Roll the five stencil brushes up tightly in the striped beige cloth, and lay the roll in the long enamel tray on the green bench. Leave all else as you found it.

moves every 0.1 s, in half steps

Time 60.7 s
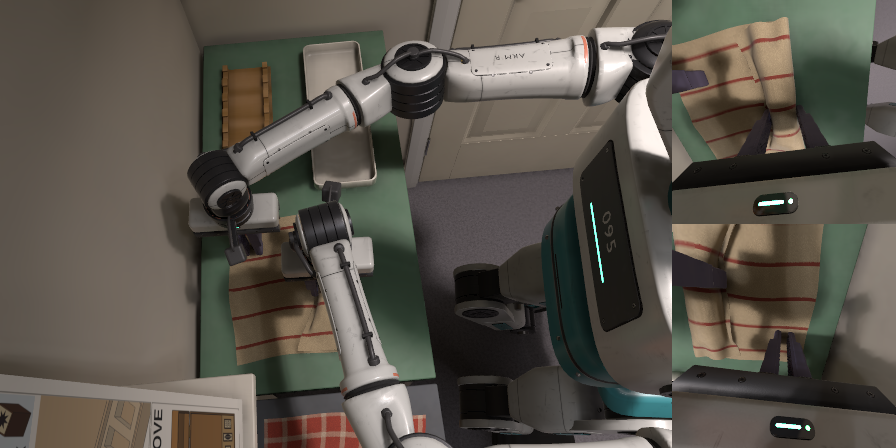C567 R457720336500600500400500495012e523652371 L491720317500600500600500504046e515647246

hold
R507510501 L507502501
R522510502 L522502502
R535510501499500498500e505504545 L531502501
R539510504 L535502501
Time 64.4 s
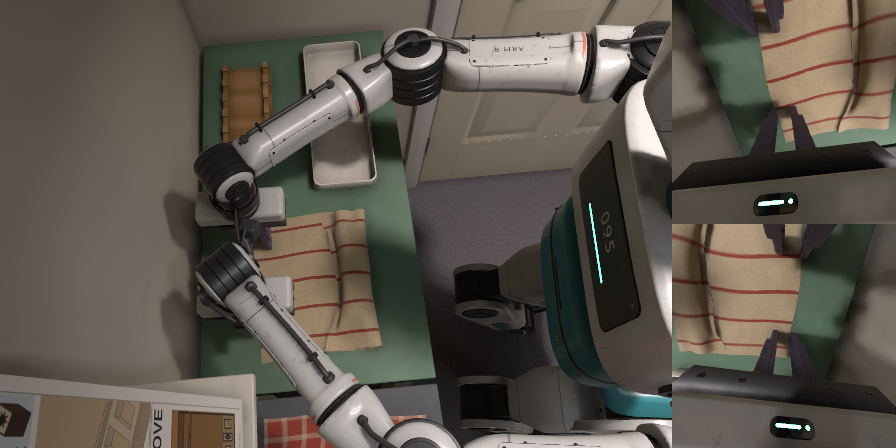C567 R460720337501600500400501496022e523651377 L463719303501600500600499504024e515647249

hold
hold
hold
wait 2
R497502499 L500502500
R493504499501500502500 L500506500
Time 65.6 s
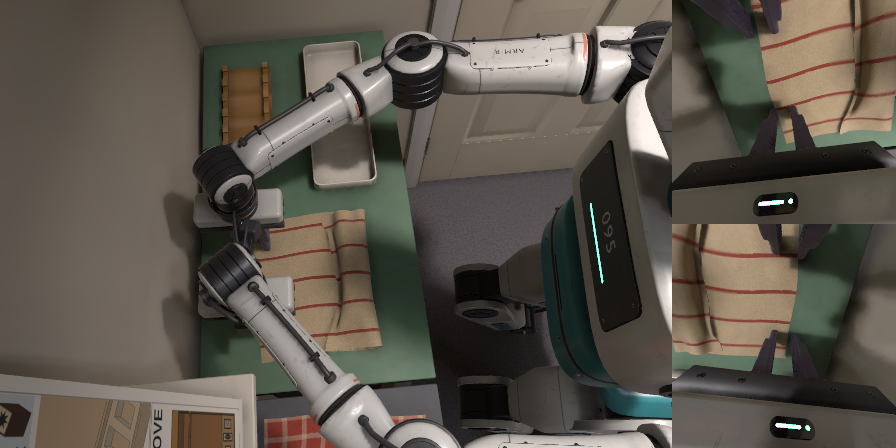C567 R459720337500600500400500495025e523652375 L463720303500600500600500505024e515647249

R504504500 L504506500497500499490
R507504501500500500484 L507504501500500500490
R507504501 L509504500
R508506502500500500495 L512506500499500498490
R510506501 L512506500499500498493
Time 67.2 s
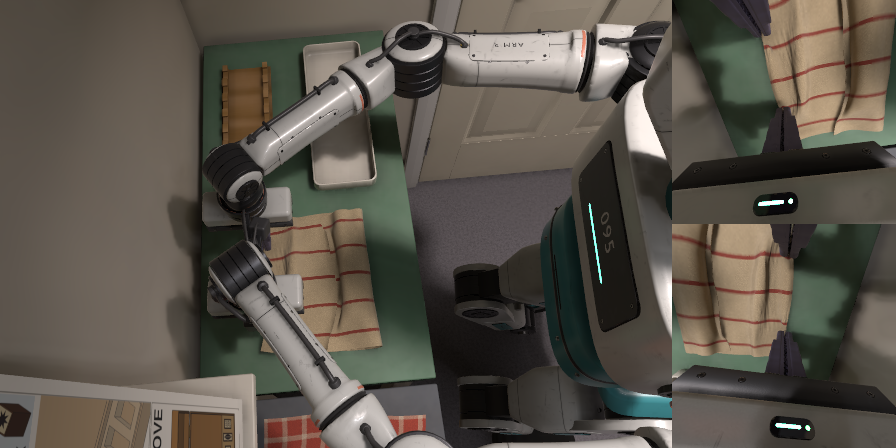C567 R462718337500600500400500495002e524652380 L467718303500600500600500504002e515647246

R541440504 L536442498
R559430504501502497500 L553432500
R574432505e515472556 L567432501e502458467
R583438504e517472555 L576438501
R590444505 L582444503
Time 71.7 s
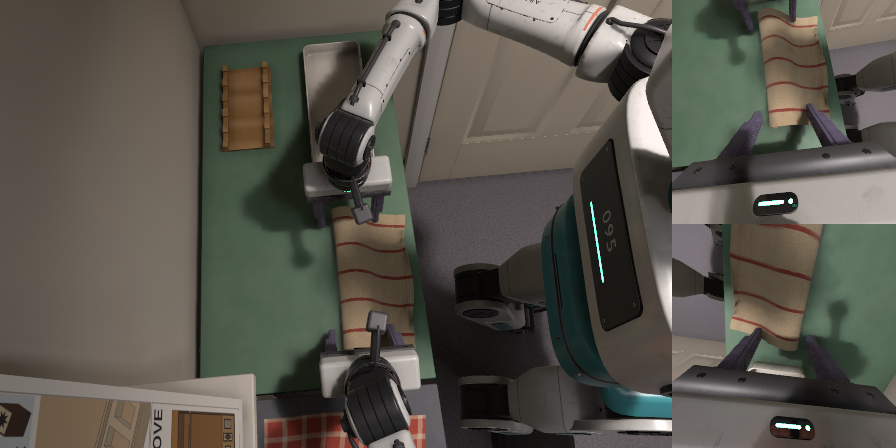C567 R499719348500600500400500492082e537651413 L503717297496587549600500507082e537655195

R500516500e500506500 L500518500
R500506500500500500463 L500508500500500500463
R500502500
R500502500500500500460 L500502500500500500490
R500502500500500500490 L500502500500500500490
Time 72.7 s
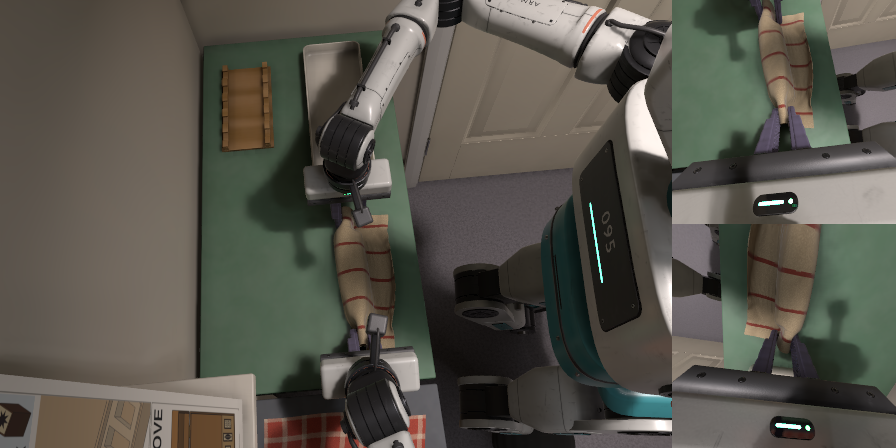C567 R499720348500600500400500492025e537652413 L503719297496587550600500507016e537657195

R500498500500500500490 L500498500500500500492
R500500500500500500490 L500500500500500500494
R500500500500500500490 L500500500500500500495
hold
R498500501500500500492
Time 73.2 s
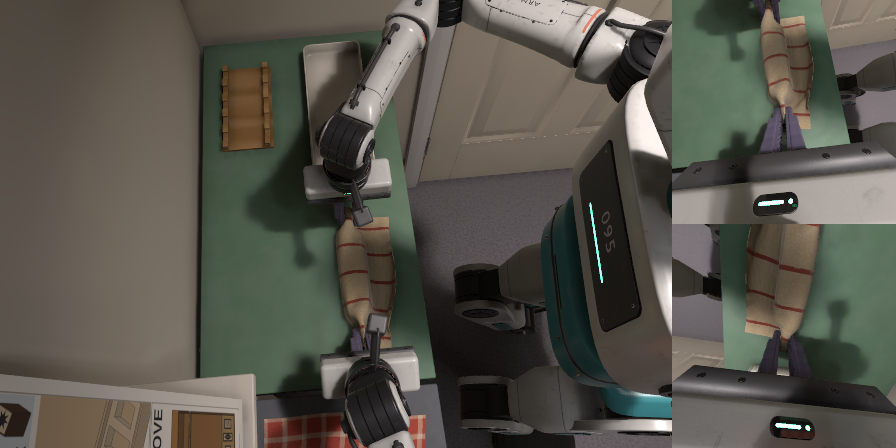C567 R499720348500600500400500492009e537652413 L503719297496587550600500507007e537657195

R498500501500500500493
hold
hold
hold
hold
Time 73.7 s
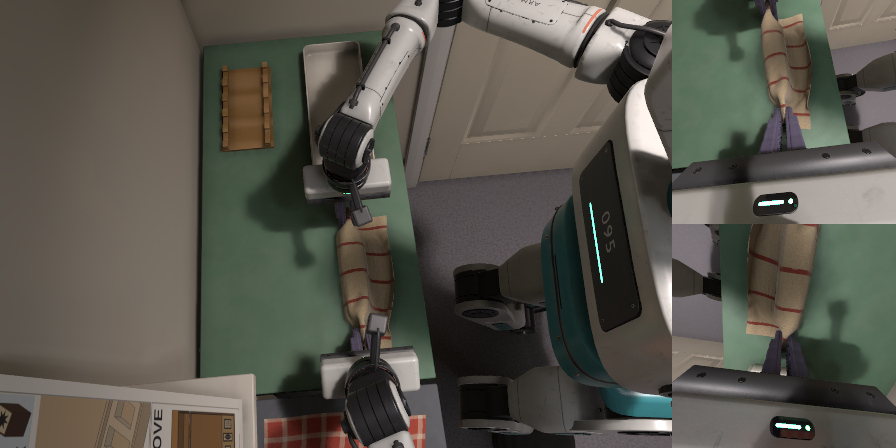C567 R499720348500600500400500492009e537652413 L503719297496587550600500507007e537657195

hold
hold
R500482500 L499482498
R500462500501500502500 L499462498499500503500
R499440498501500506500 L498442501498500505500
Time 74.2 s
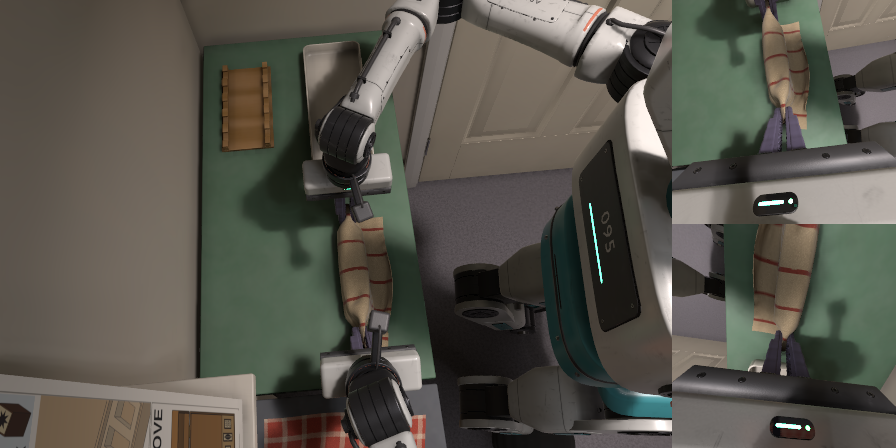C567 R499715348499600500400499492009e537651413 L503713297495587549600501507007e537655194

R498428501499500510500 L497428504499500510500e496464497
R494424517498500513500 L493422516500500512500e487460510
R488430536499500514500 L490430535499500514500
R483456560499500514500 L484458562499502514500
R480484582499500514500 L480484582499500514500
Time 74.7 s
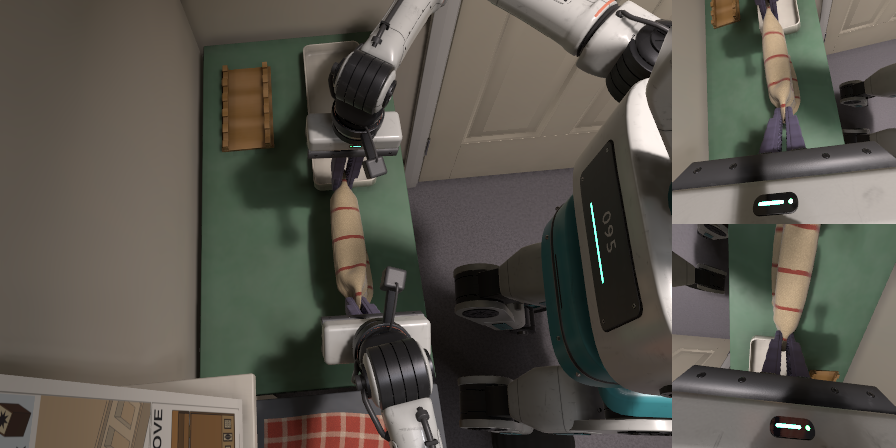C567 R496698358486599499401486492009e543643420 L500697306485586548599513507007e531647200

R477500593499500514500 L478500592499500514500
R477502593499500514500 L477502593500500516500
R478502592501500513500 L476502592500500516500e460496584
R478502592501500513500 L477502593500500516500e465492588
R477502593500500516500 L477502593500500516500e472494585
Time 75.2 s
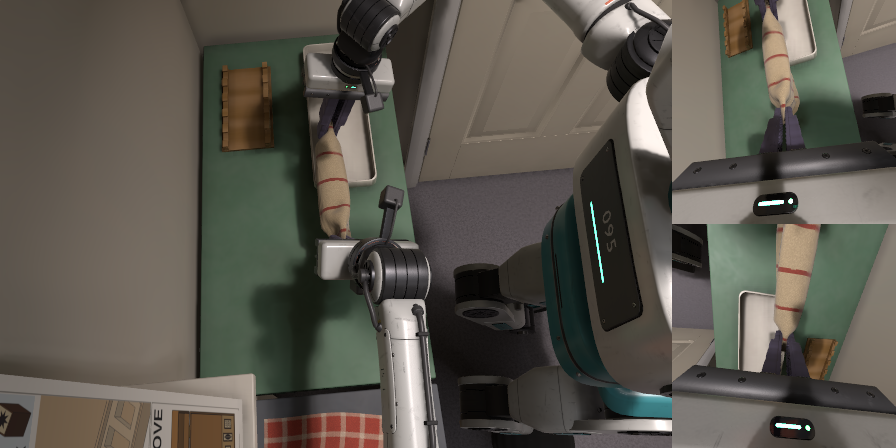C567 R490699383473596498404473492009e560645434 L494698332473584547596527506006e519646223

R477502593500500516500 L476504592500500516500e478502588
R477498593500500516500 L476502592501500518500e483496589
R478502592499502514500e562502525 L477504593500500516500
R478502592499502514500e557494521 L475500594500500516500
R476500592500500516500e552496515 L476502592500500516500
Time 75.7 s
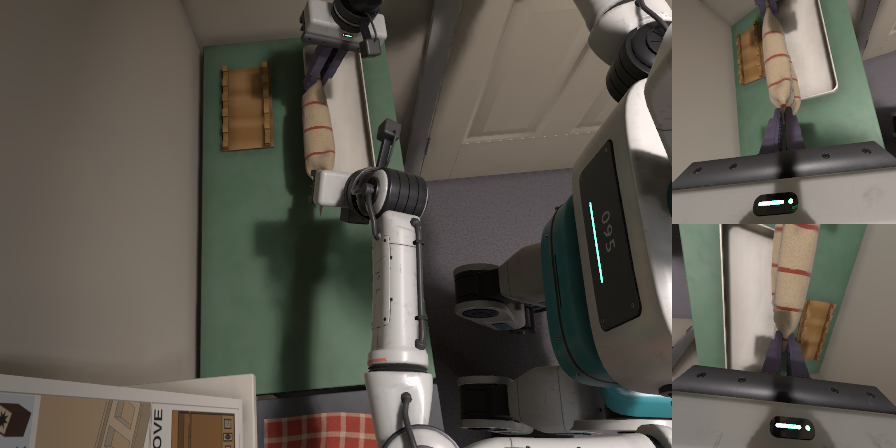C567 R483699408459591497409459493009e577645442 L488698357462580546591540506006e515645248

R477502591500500516500 L477504591500500516500
R479500590499500514500 L478502588500500516500
R483498572500500512500 L483502572501500513500
R489500550500500509500 L486502549501500511500
R493498524 L490500524
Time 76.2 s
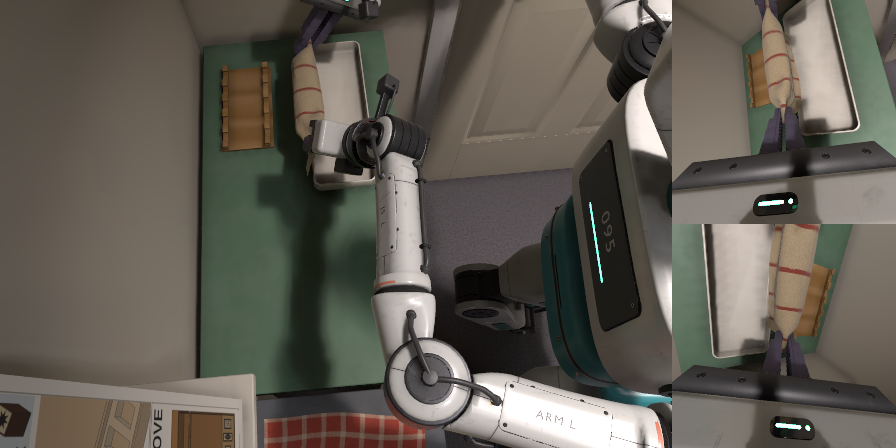C567 R479700427450587496414450493009e586645444 L483699376453575546586550506006e518646269

L495500507
L498500501
R500500500
hold
hold
R503516501 L503516501
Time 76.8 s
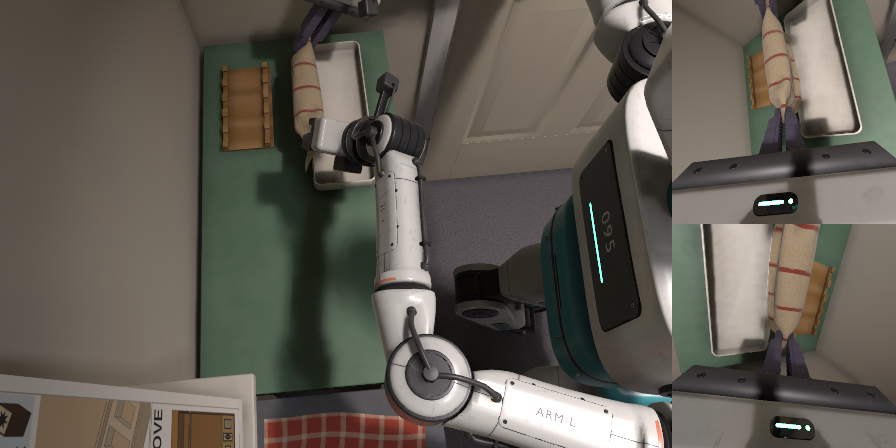C567 R479699428450586496414450493009e586645444 L483699376453575546586550506006e519646270

R508532502 L508530502
R518536504 L516534505
R525530504498500501500 L525530504
R530524504 L530522504498500501500
R529518502499500498500 L529518502
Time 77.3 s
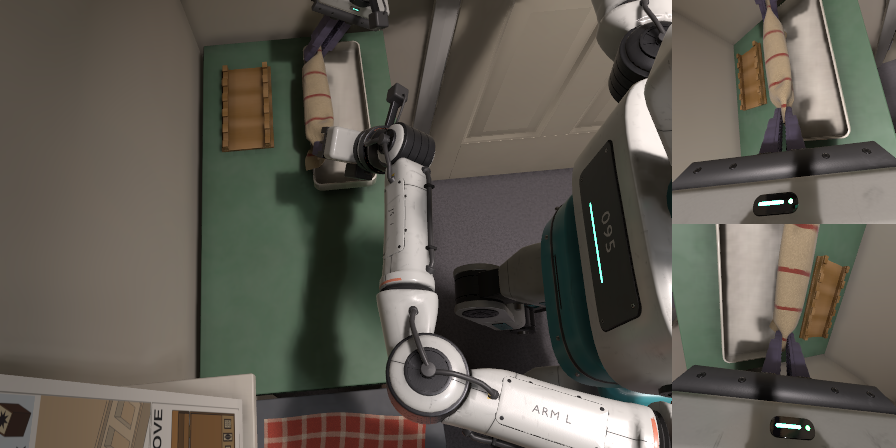C567 R484707428450586496414449493009e592645445 L488707377453575546586551506006e519650271

R527514503 L529516502
R526516501 L526516501
R526518501 L526516501
R526518501 L526518501
R524520502 L523520501
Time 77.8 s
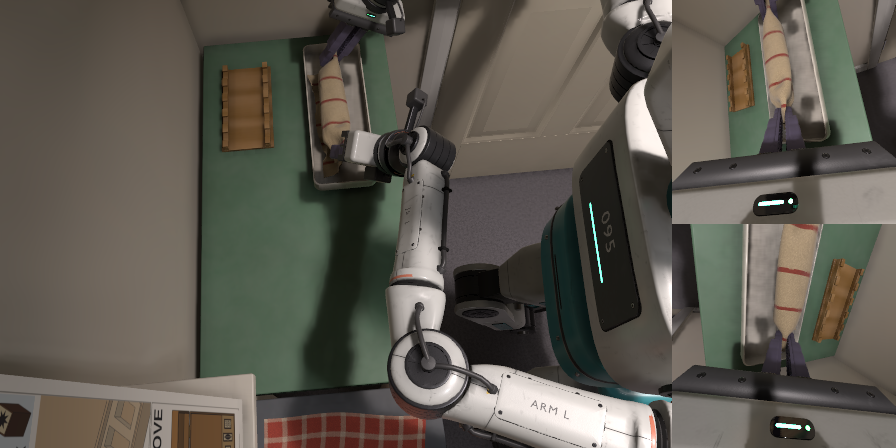C567 R491712429450587496414450493009e598644445 L495711378453575546586551506006e520653273

R522522502 L522522502e503506505
R517522502 L517522502
R513520502 L513520502
R509512500 L507512501
hold
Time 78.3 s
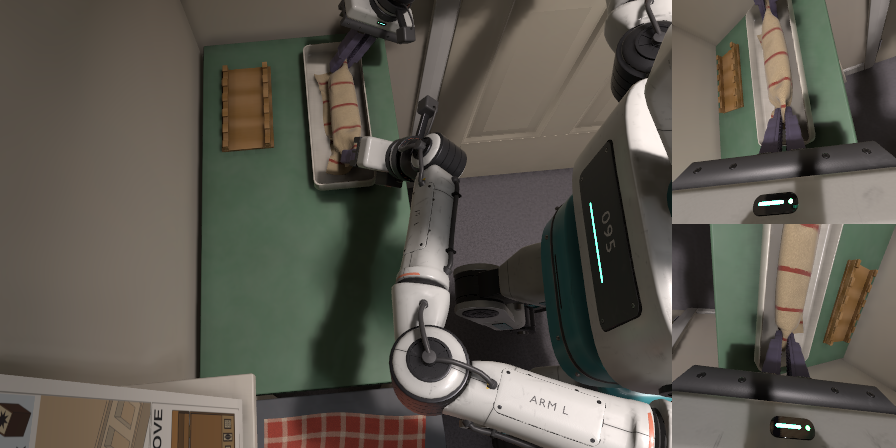C567 R495717429450587496414450493009e601644445 L500716378453575546586551506006e521655274

R500500500
hold
hold
hold
L497502499
hold
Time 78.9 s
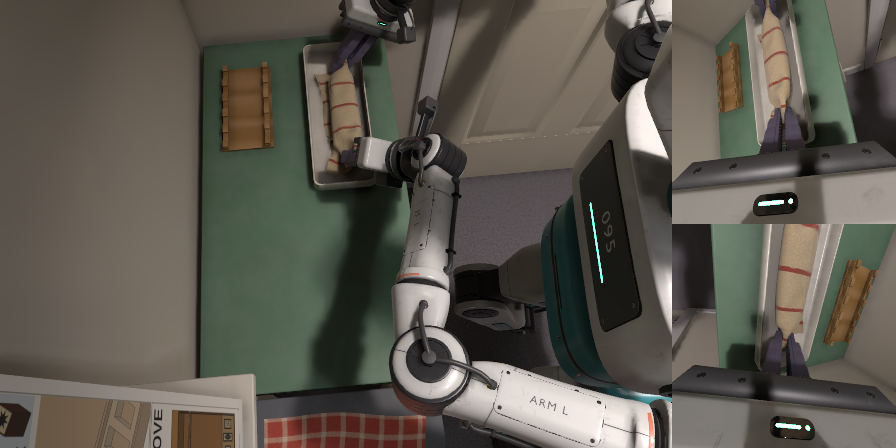C567 R495717429450587496414450493009e601644445 L500716378453575546586551506006e521655274

hold
hold
hold
hold
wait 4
R500496500500500500507 L500496500500500500509
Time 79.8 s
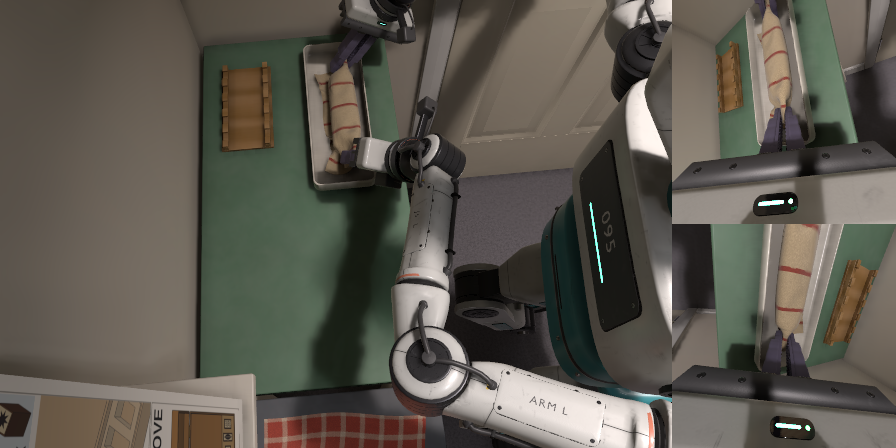C567 R495717429450587496414450493009e601644445 L499717378453575546586551506006e521655274

R500492500500500500519 L500492500500500500521
R500492500 L500492500
L500494500
hold
R500498500 L502498499
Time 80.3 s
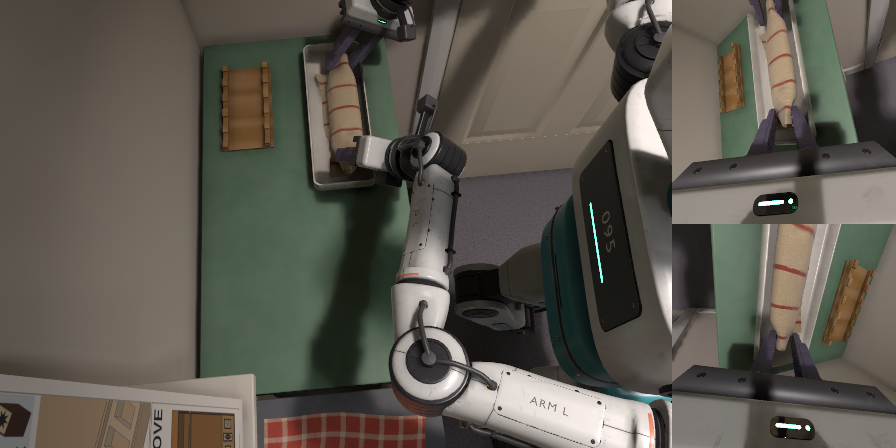C567 R495716429450587496414450493028e601644445 L499715378453575546586550506027e521655274

R507486501 L508488493
R516472500500500500506 L513474486500500500506
R521456500 L520460482
R521446497500500500524 L520450482500500500518
R516436489 L516438491
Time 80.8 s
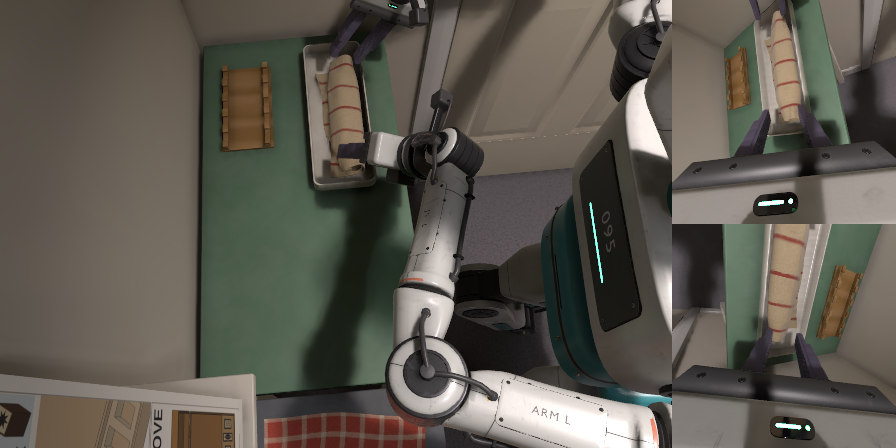C567 R500705429450587496414450493051e606642445 L503705374453575546586551506051e519651270

R511428478500500500526 L508426502499500498516e498454505
R504424475 L504422507
R502428476500500500507 L502424508500500500507
R502444478 L501440506
R499462487 L500460504
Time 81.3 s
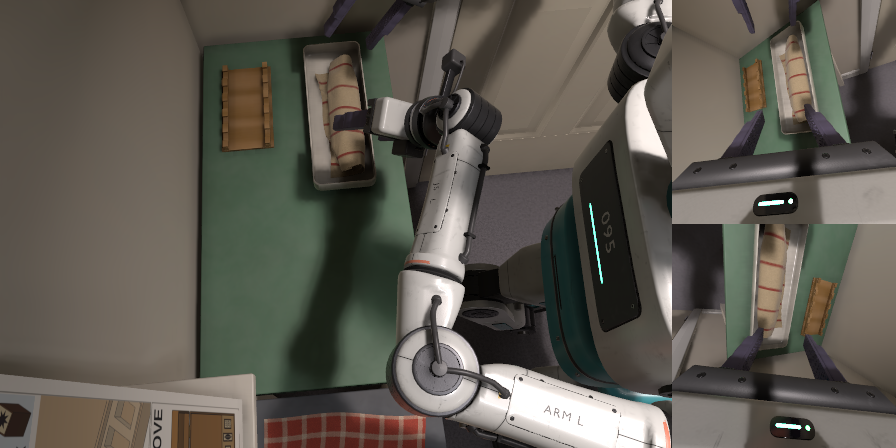C567 R501688423450586496414450493075e607641445 L504688376453576546586550506075e519640272

R499482494 L500480504
R499494498
hold
hold
L499500498
hold
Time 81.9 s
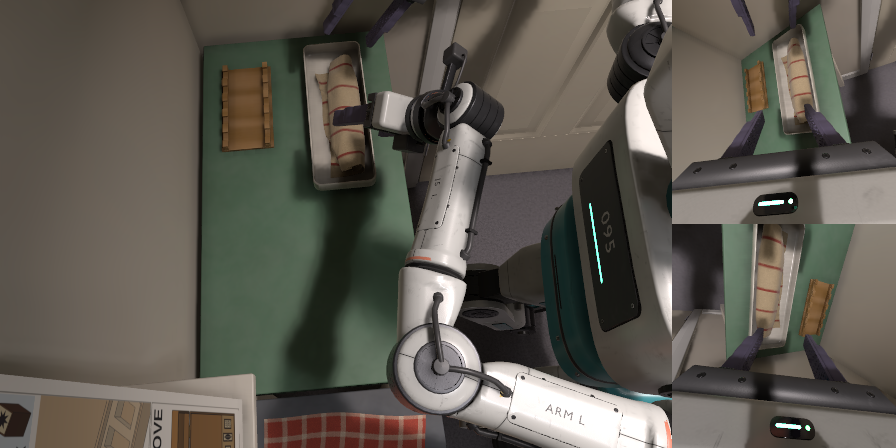C567 R501686422450586496414450493075e606641445 L504685376453575546586550506075e519639272

hold
hold
hold
hold
hold
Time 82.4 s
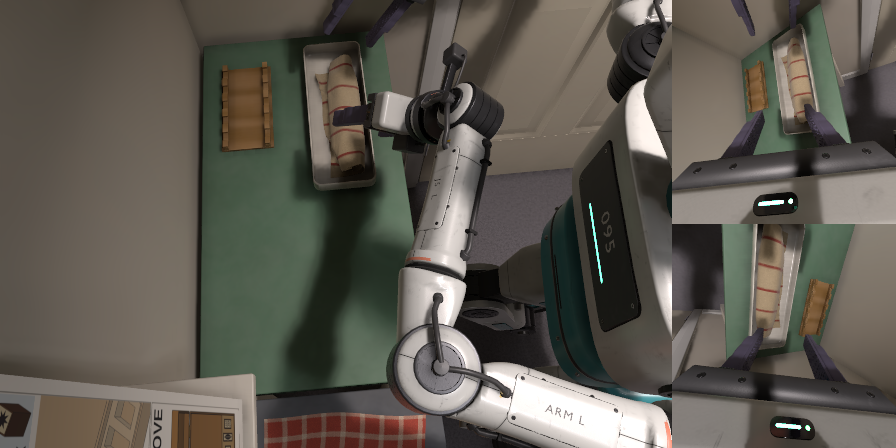C567 R501686422450586496414450493075e606641445 L504685376453575546586550506075e519639272

hold
hold
hold
hold
hold
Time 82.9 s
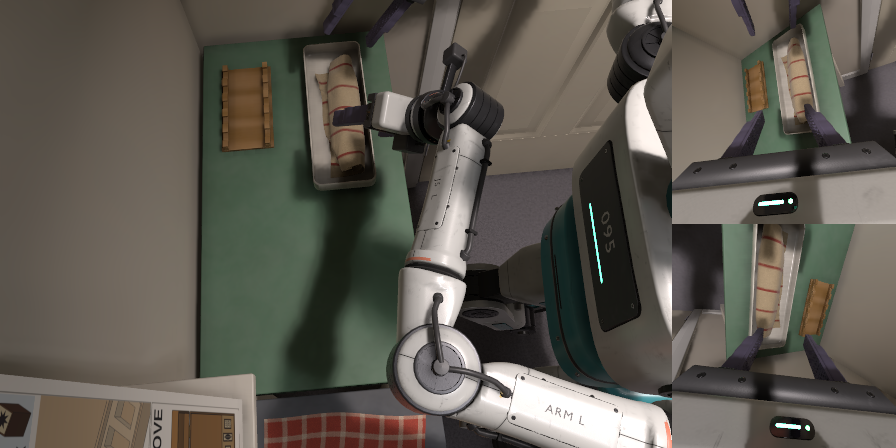C567 R501686422450586496414450493075e606641445 L504685376453575546586550506075e519639272

done
